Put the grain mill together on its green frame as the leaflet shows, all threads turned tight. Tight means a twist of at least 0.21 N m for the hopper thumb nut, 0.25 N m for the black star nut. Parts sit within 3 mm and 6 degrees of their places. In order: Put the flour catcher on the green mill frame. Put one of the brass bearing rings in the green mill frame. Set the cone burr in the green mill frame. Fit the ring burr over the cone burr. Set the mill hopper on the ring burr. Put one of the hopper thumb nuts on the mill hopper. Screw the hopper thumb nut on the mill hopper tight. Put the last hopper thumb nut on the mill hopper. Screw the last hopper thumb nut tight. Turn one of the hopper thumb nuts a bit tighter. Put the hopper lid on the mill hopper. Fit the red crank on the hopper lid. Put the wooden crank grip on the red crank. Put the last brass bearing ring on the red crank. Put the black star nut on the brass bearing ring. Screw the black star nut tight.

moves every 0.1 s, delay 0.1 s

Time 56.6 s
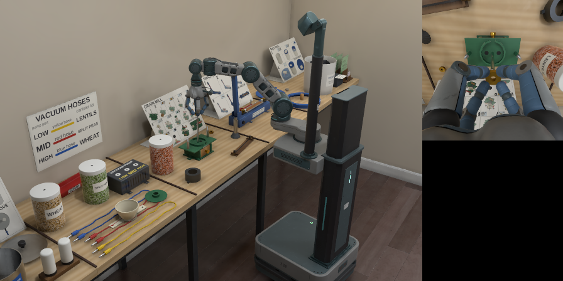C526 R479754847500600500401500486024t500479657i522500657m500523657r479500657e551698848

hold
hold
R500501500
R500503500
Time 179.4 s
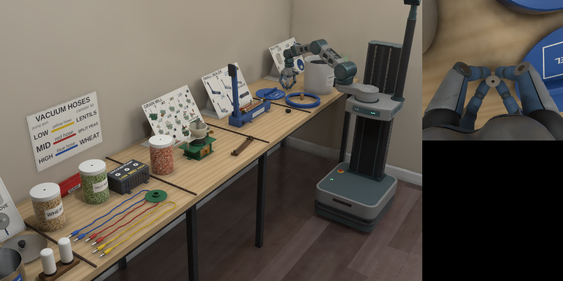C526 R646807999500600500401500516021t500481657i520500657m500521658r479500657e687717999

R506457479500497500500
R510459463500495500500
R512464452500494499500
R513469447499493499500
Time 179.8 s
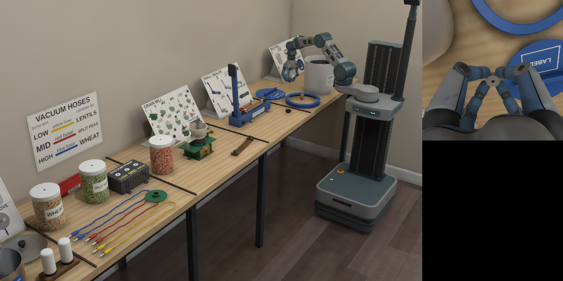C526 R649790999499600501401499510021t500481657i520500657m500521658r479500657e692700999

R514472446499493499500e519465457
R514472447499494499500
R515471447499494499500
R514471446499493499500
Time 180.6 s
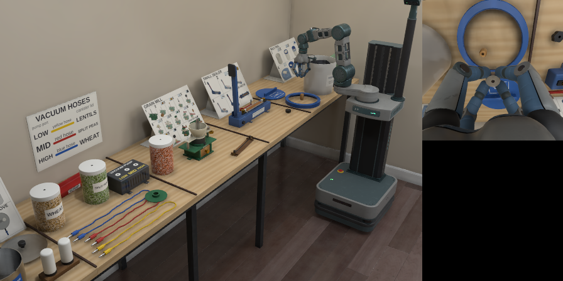C526 R661767999499600501400499492021t500481657i520500657m500521658r479500657e711681991

R504491482
R502497494499499499500
hold
hold
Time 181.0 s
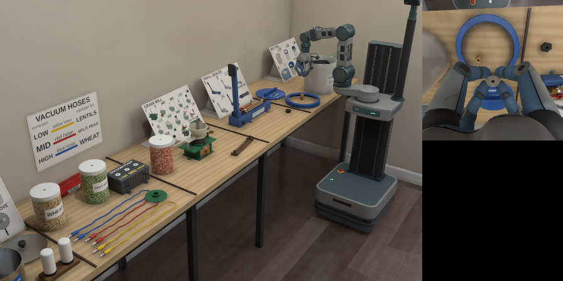C526 R662764999500600500401500490021t500481657i520500657m500521658r479500657e713681988

hold
B501500499
B504500499
B508500500
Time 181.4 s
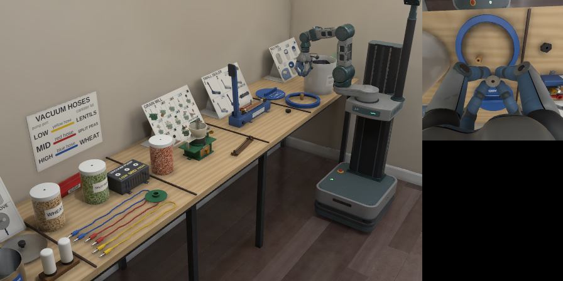C526 R662764999500600500401500490021t500481657i520500657m500521658r479500657e713681987

B513500501
B518500501
B522500501
B526500500
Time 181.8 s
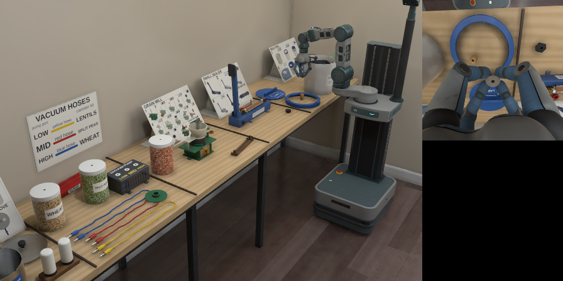C526 R657764999500600500401500490021t500481657i520500657m500521658r479500657e708681982

B530500500
B534500501
B538500501
B542500501
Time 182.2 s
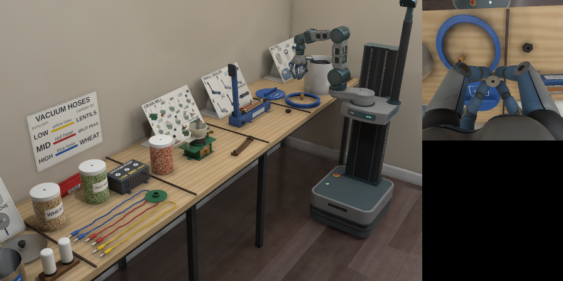C526 R648764999500600500401500490021t500481657i520500657m500521658r479500657e699681970

B545500501
B549500501
B552500501
B555500501
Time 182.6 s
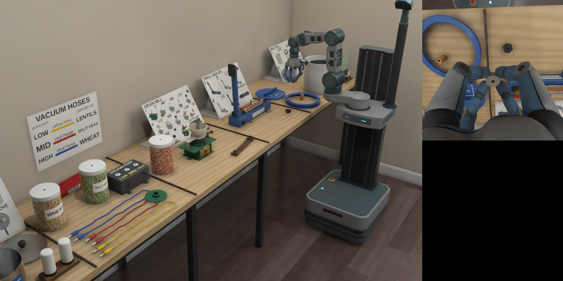C526 R634764999500600500401500489021t500481657i520500657m500521658r479500657e685681953

B558500501
B561500501
B563500501
B566500501
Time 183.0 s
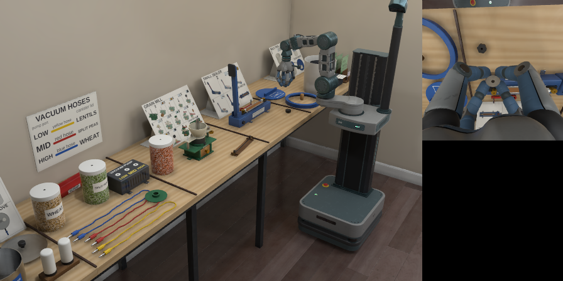C526 R617764979500600500401500489021t500481657i520500657m500521658r479500657e669681932

Rt500509496i485501493m500483491r514501493 B568500501
Ri485501493r514501493 B569500501
Ri485501493r514501493 B571500501
Ri485501493r514501493 B572500501
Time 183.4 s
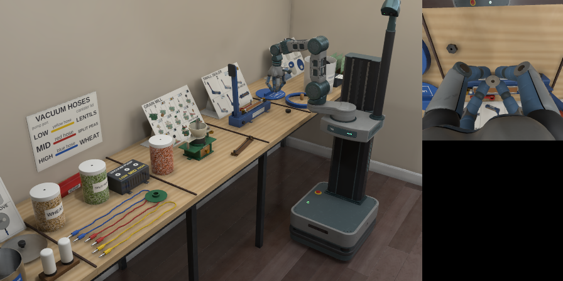C526 R599764955500600500401500489021t500481657i520500657m500521657r479500657e650681908

Rt500510496i485501493r514501493 B573500502
Ri485501493r514501493 B574500502
Ri485501493r514501493 B575500502
Ri485501493r514501493 B575500501
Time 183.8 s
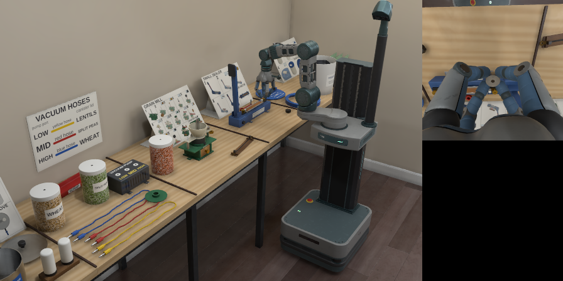C526 R578764929500600500401500488021t500481658i520500657m500521657r479500657e630681882

Ri485501493r514501493 B574500501
Ri485501493r514501493 B574500501
Ri485501493r514501493 B574500501
Ri485501493r514501493 B573500501
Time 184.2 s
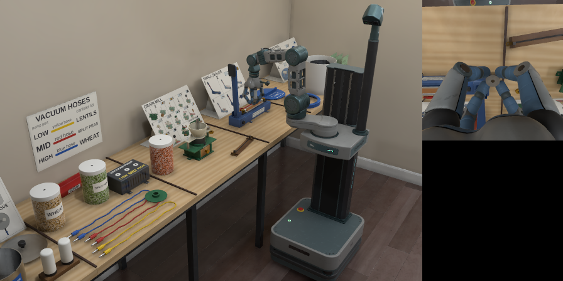C526 R558764902500600500401500488021t500481658i520500657m500521657r479500657e610681856

Ri485501493r514501493 B571500501
Ri485501493r514501493 B570500502
Ri485501493r514501493 B569500502
Ri485501492r514501493 B567500501
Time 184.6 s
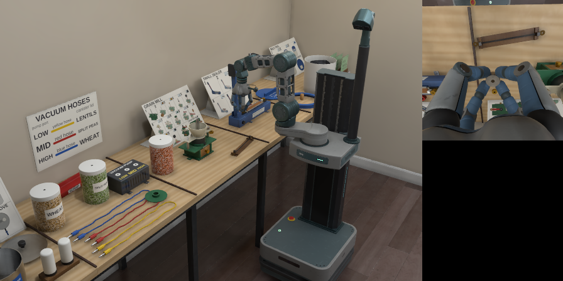C526 R539764877500600500401500488021t500481658i520500657m500521657r479500657e591681831

Ri485501492r514501493 B565500501
Ri485501492r514501493 B562500501
Ri485501493r514501493 B559500501
Ri485501493r514501493 B557500501
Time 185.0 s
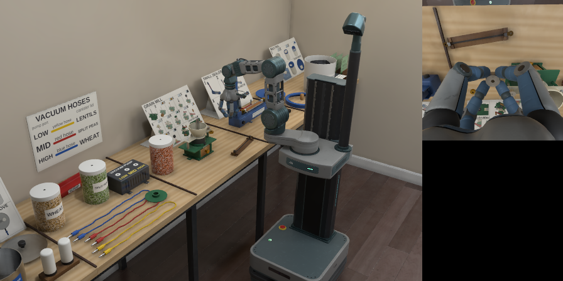C526 R522764855500600500401500487021t500481658i520500657m500521657r479500657e574681809

Ri485501493r514501493 B554500501
Ri485501493r514501493 B551500501
Ri485501493r514501493 B548500501
Ri485501493r514501493 B544500501
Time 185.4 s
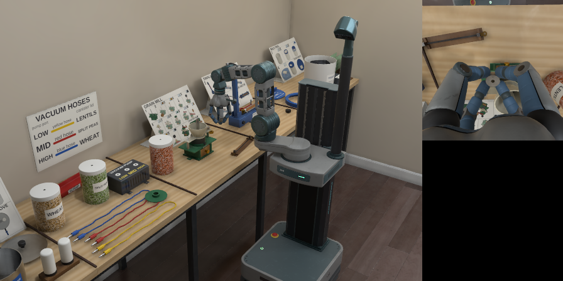C526 R508764837500600500401500487021t500481658i520500657m500521657r479500657e560681791

Ri485501492r514501493 B540500501
Ri485501492m501484492r514501493 B536500500
Ri485501492r514501493 B532500500
Ri485501493r514501493 B528500500
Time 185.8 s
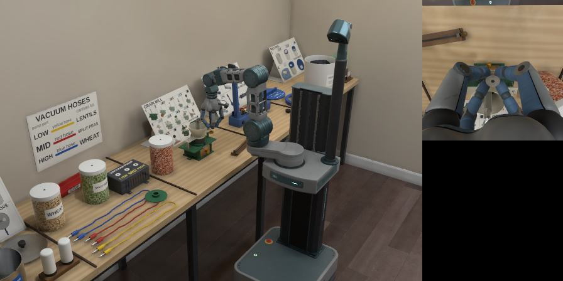C526 R498764823500600500401500487021t500481658i520500657m500521657r479500657e550681778

B524500501
B520500501
B516500500
B511500500
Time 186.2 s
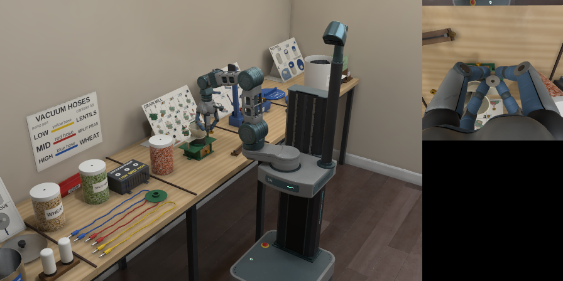C526 R492764816500600500401500487021t500481658i520500657m500521657r479500657e545681770

B506500500
hold
hold
R499499500
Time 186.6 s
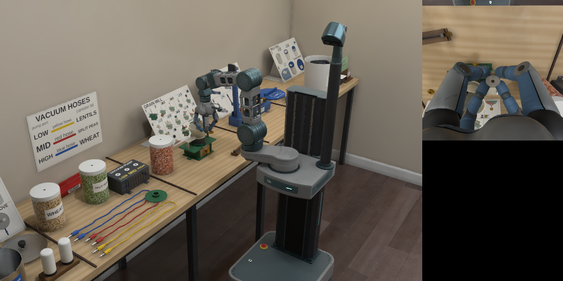C526 R491764815500600500401500487021t500481658i520500657m500521657r479500657e544681769

R496496502
R490495505
R481500511
R471507517
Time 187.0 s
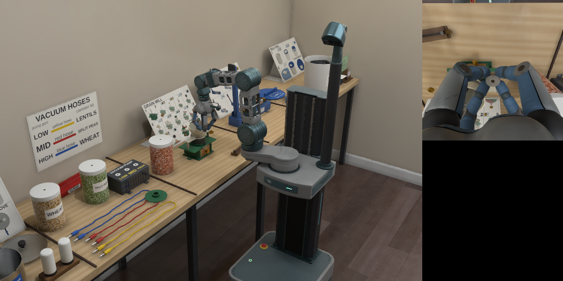C526 R487763817500600500401500487021t500481658i520500657m500521657r479500657e540681772

R463513521
R459515523
R462517521
R469518517
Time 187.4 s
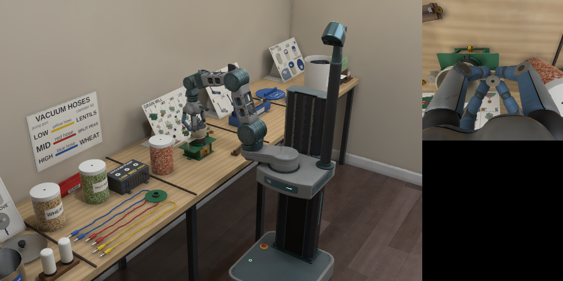C526 R471769826501600499401501487021t500481658i520500657m500521657r479500657e526687784

R482519509501499501500
R493519503
R499512500
hold
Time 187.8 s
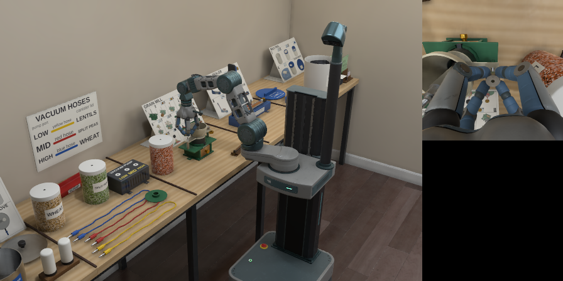C526 R466777829501600500401500486021t500481658i520500657m500521657r479500657e521690787

R501500499
hold
hold
hold
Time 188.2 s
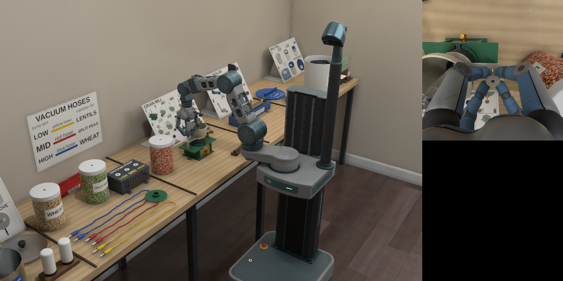C526 R467777828500600500401500486021t500481658i520500657m500521657r479500657e521690787

hold
R499502500
R499504501
R499505501
R500505501500501500500
R501505500
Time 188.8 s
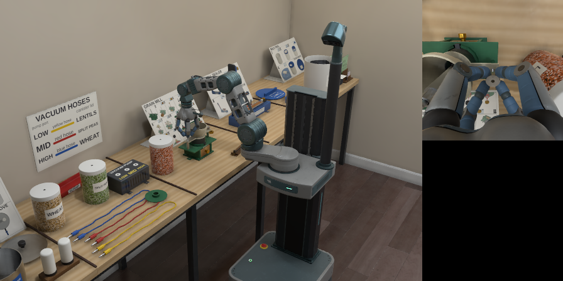C526 R466778829500600500401500486021t500481658i520500657m500521657r479500657e521691787

R501505499
R500504499
R500504500
R500505500
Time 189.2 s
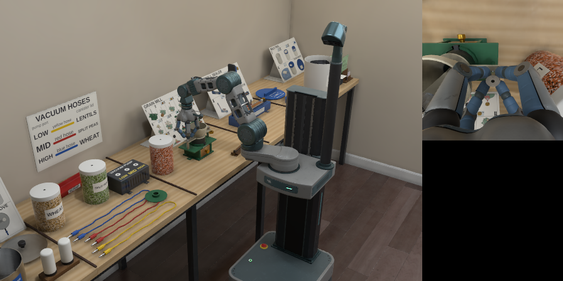C526 R466781829500600500401500487021t500481658i520500657m500521657r479500657e520691788

R500505500
R500505500
R500505500
R500505500t500510495i485501492m501484492r514501493
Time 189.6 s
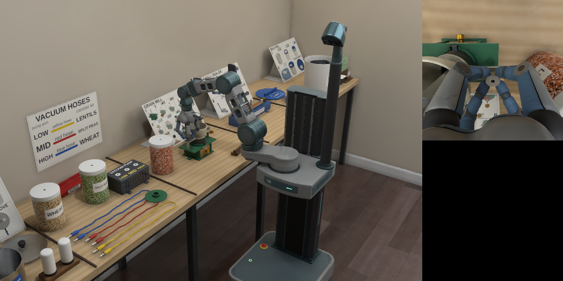C526 R466783829500600500401500487021t500481658i520500657m500521657r479500657e520691788

R500504500i485501492m501484492r514501493
R500503500i485501492m501484492r514501493
R500500500i485501492m501484492r514501493
Ri485501493m501484493r514501494
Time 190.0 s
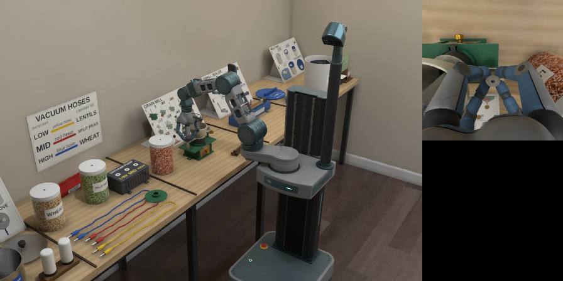C526 R466784829500600500401500487021t500481657i520500657m500521657r479500657e519691788

Ri485501493m501484493r514501494
Ri485501493m501484493r514501494
Ri485501493m501484492r514501493
Ri485501493m501484492r514501493
Rt500507497i489501495m501488495r510501495
Rt500502499i497500499m500497499r503500499
Rt500499500i501500500m500501500r499500500
Rt500497500i503500500m500503500r497500500
Rt500494500i505500500m500505500r495500500
Rt500482499i517500499m500517499r482500499
Rt500485500i515500500m500514500r485500500
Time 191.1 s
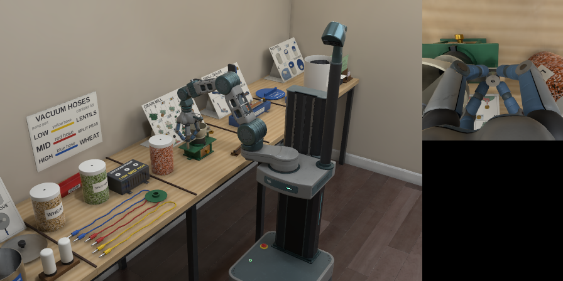C526 R466784829500600500401500487036t500472658i527500657m500528658r472500657e519691788

Rt500491500i510500500m500509500
hold
hold
R501497499500499500500
R503485496500496500500
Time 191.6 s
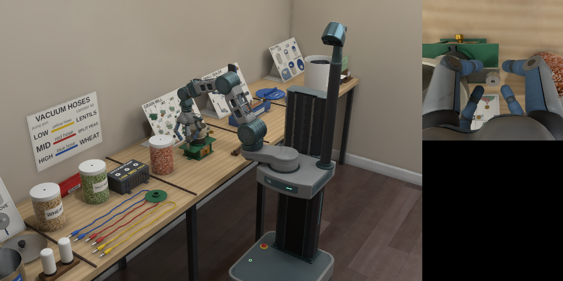C526 R466784829500600500401500487054t500463658i537500657m500537658r462500657e520691788

R507475491500490500500
R515481480500479501500
R521494472499470500500r501500500
R522506470499469500500
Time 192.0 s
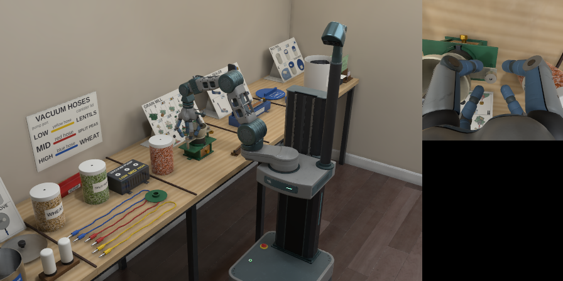C526 R471777823499600500406499465054t500463658i537500657m500537658r462500657e527686782

R518513476500474500500
R510518486500485500500r501500500
R505518497
R508512507
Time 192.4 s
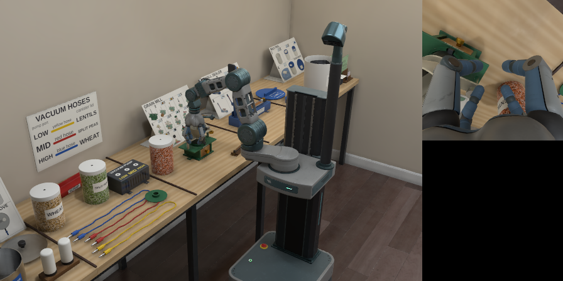C526 R477782814499600500421499438054t500463658i537500657m500537658r463500657e530684779

R511503514
R504499516
R492500513
R484500502
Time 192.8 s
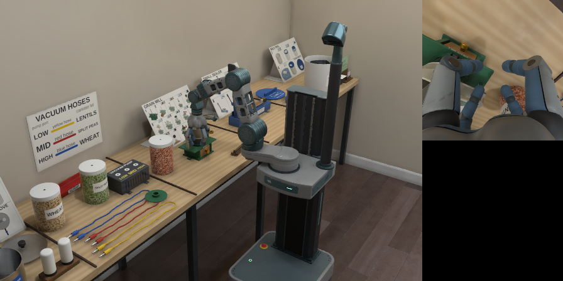C526 R479784820499600500421499439054t500463658i537500657m500537658r463500657e529685782

R482500492
R478500485500498500500
R477500483r490500503
R490501484r486500505
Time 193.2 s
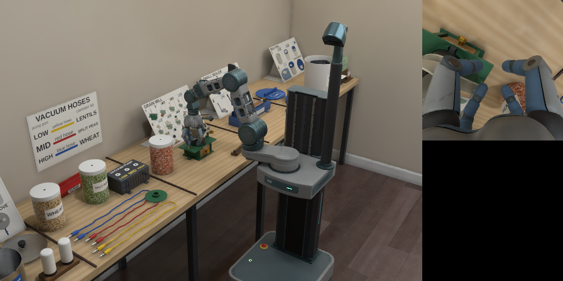C526 R472784817500600499421500439054t500463658i537500657m500537658r472500654e525687781

R505500486r487500504
R516499496r497500501
R520500507r502500499
R520500515
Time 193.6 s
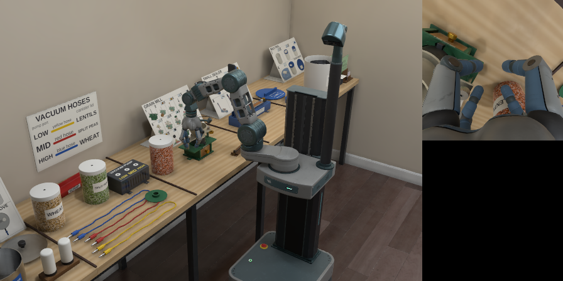C526 R475784813500600499421500438054t500463658i537500657m500537658r460500659e529685779

R516500517
R504500516
R492500513
R484500502
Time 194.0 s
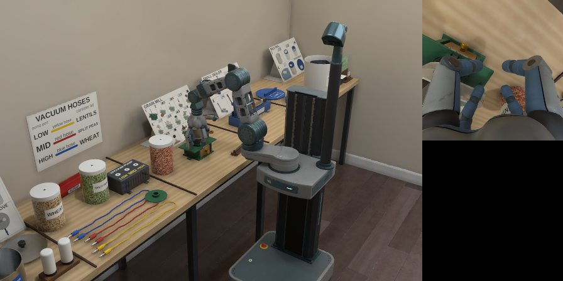C526 R479784820500600499421499438054t500463658i537500657m500537658r463500658e529685783

R482500491
R478500484
R477500483r490500503
R489501483r486500504
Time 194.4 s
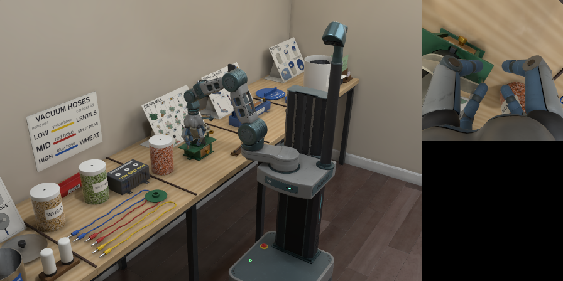C526 R472784817500600499421500439054t500463658i537500657m500537658r472500655e525687781

R505501486r488500503
R516499496r497500501
R520500508r502500500
R520500515r503500499
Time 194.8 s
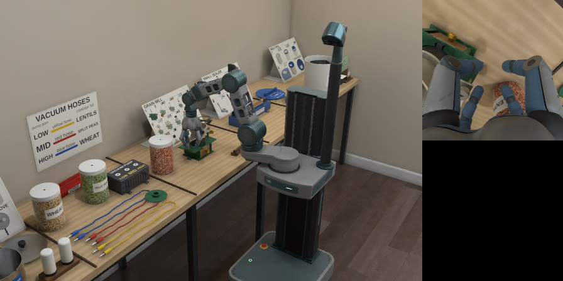C526 R475784813500600499421500438054t500463658i537500657m500537658r460500658e529685779

R516500516
R504500516
R492500513
R484500503
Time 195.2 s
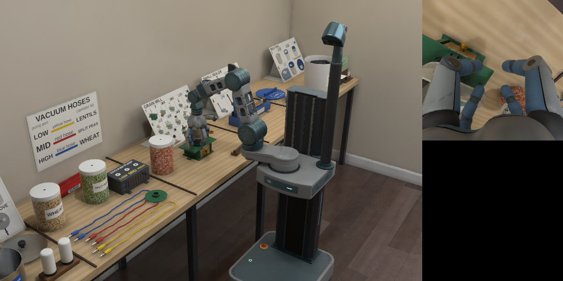C526 R479784820500600499421499438054t500463658i537500657m500537658r463500657e529685783

R482500491
R478500484
R477500482r490500503
R489501483r486500504
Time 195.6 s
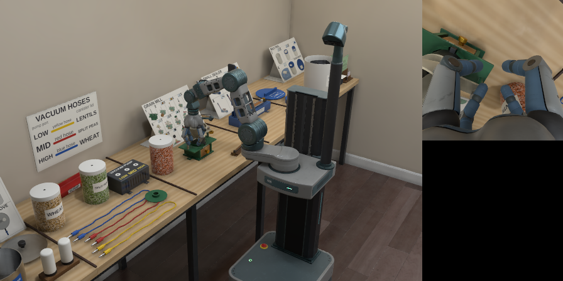C526 R473784817500600499421500439054t500463658i537500657m500537658r472500654e525687781

R505501486r489500503
R516499496r498500501
R519500506r502500500
R513500508
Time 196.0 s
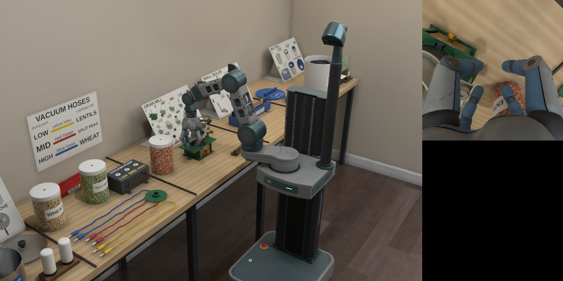C526 R475784813500600499421500438054t500463658i537500657m500537658r461500658e529685779

R505500503500500500500
hold
hold
R501500501
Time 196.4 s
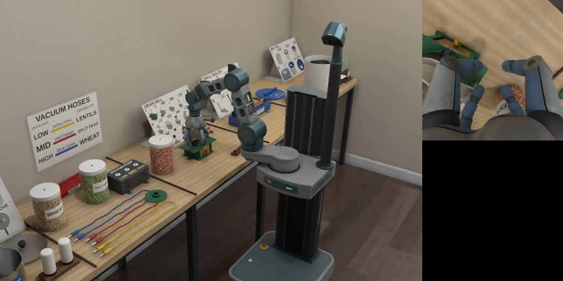C526 R477785814500600499421499438054t500463658i537500657m500537658r463500658e529685779

R507500507
R511500513
R504499516
R493500514
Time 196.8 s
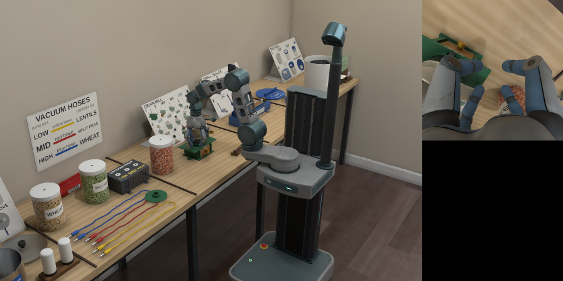C526 R480784818500600499421499438054t500463658i537500657m500537658r463500658e530685781

R485500503
R483500492
R478499485r496500501
R476500483r491500502
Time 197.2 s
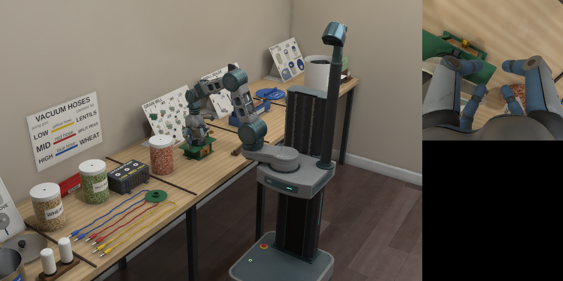C526 R476784819500600499420500440054t500463658i537500657m500537658r473500655e526686782

R488502483r486500503
R504501485r487500503
R516499495r497500501
R520499507r501500500
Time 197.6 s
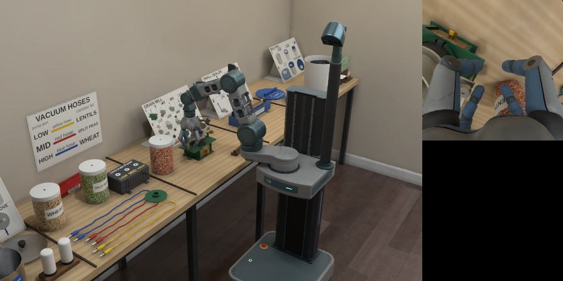C526 R472784812500600500421500438054t500463658i537500657m500537658r460500658e527685778

R520500515r503500499
R517500516
R505500515
R493500514r501500500
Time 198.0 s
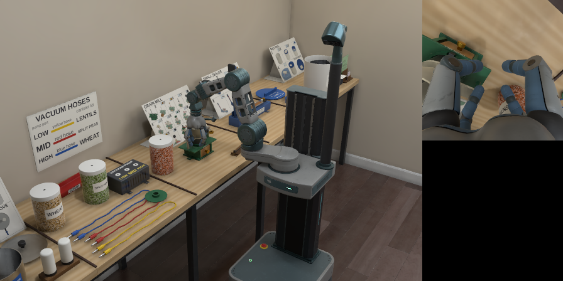C526 R480784818500600499421499438054t500463658i537500657m500537658r462500657e530685781

R485500504
R483500492
R478500484r496500501
R476500483r491500503
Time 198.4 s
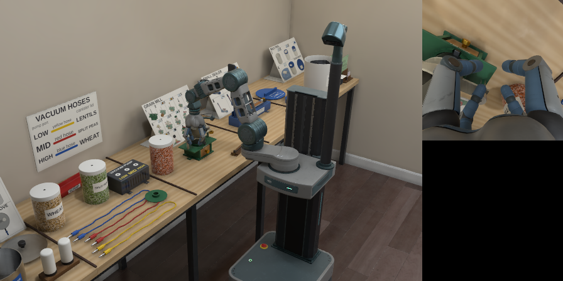C526 R476784819500600499420500440054t500463658i537500657m500537658r472500655e526686782

R488502483r487500504
R504501486r488500503
R516499495r497500500
R520499506r501500500
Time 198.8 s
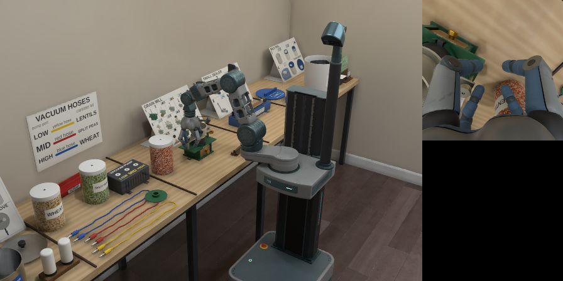C526 R473785812500600500421500438054t500463658i537500657m500537658r461500658e527685778

R520500514r503500499
R516500516
R505500516
R493500514
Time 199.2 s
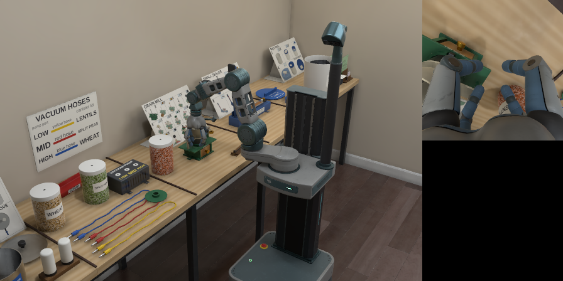C526 R480784818500600499421499438054t500463658i537500657m500537658r463500657e530685781

R485500504
R482500492
R478500484
R477500483r491500503
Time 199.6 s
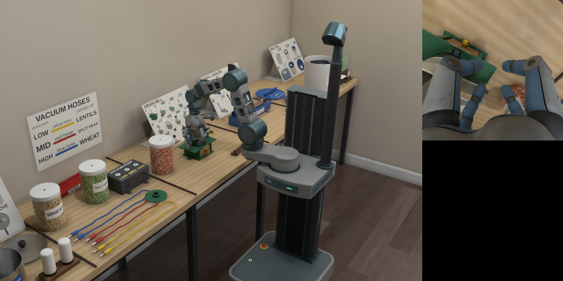C526 R475784819500600499420500440054t500463658i537500657m500537658r473500654e526686782

R488501483r486500504
R504501485r487500504
R515500494r497500501
R520500507r502500500
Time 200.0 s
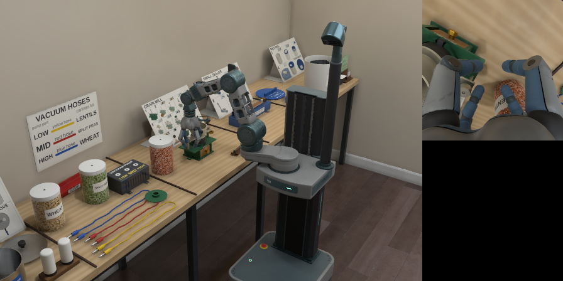C526 R473785812500600500421500438054t500463658i537500657m500537658r460500658e527685778

R520500515
R517499516
R505500516r501500499
R493500514
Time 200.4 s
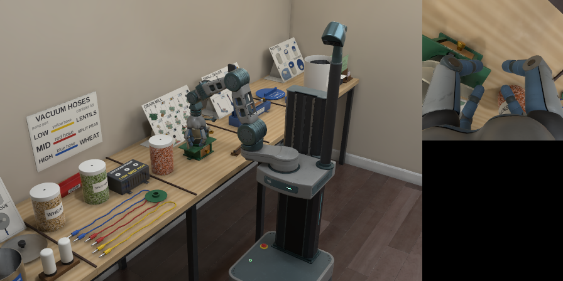C526 R480784818500600499421499438054t500463658i537500657m500537658r462500658e530685781

R485500504
R482500492
R478500484
R477500483r491500503
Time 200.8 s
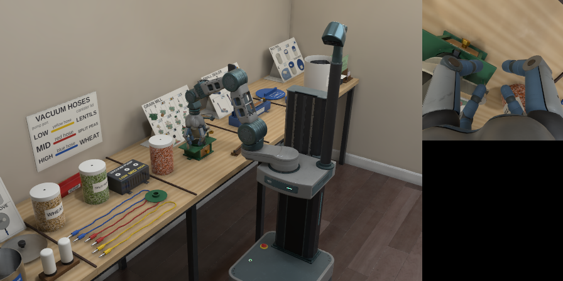C526 R475784819500600499420500439054t500463658i537500657m500537658r473500654e526686782

R488501483r486500504
R504501486r488500504
R515499495r497500501
R519499505r501500500
